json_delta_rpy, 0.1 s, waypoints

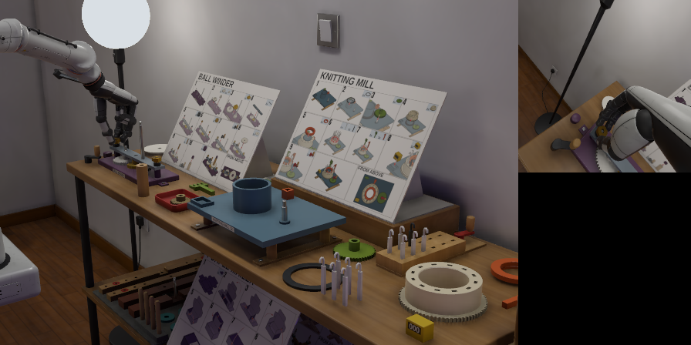R 589 326 80, 0 0 -100, 95 31 -1, 16, tips 16 47 176, 35 83 177, 8 85 178, -15 61 79, -31 60 72. Base. Camera -297 -1737 638, 54 79 -30, 82 -57 -2

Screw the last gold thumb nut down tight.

{"arm": {"position": {"x": 1.8, "y": -0.7, "z": 1.1}, "rotation": {"roll": -0.4, "pitch": -0.3, "yaw": -7.5}, "grip": 0.00, "thumb": {"thumb_x": 12.1, "thumb_y": 33.0, "thumb_z": -12.9}, "index": {"index_x": -4.0, "index_y": -14.3, "index_z": -5.4}, "middle": {"middle_x": -0.4, "middle_y": -16.2, "middle_z": -7.7}, "ring": {"ring_x": 0.5, "ring_y": 0.1, "ring_z": -0.2}, "little": {"little_x": 1.1, "little_y": -1.0, "little_z": 0.6}}, "base": {"forward": -0.1, "left": -0.2, "turn_left": 0.0}}
